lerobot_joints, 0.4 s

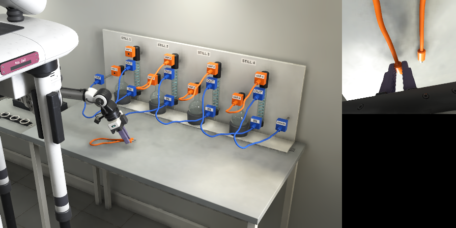R joints -69 78 107 138 -65 -63 -11, 590 -102 37, 21 -38 -90, 88 47 0, 14. Torso joints 666. Base. Camera -763 -1127 999, 77 46 -44, 51 -86 1
{"j1.pos": -68.7, "j2.pos": 78.2, "j3.pos": 106.7, "j4.pos": 138.2, "j5.pos": -64.8, "j6.pos": -62.6, "j7.pos": -10.7, "grip.pos": 12, "t1.pos": 666.2, "forward.pos": 0.0, "left.pos": 0.0, "turn_left.pos": 0.0}

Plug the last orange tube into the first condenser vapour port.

{"j1.pos": -63.8, "j2.pos": 86.6, "j3.pos": 93.1, "j4.pos": 138.7, "j5.pos": -74.9, "j6.pos": -74.2, "j7.pos": -23.0, "grip.pos": 0, "t1.pos": 679.9, "forward.pos": 0.0, "left.pos": -0.2, "turn_left.pos": 0.0}
